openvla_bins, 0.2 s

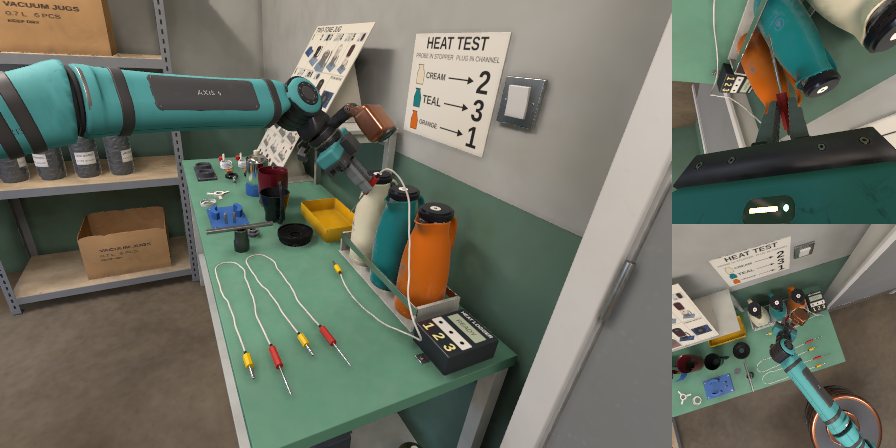R 67 -87 794, 66 67 33, 26 -62 74, 14. Camera 552, 5 -90 -43

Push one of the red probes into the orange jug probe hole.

138 114 114 118 123 104 0
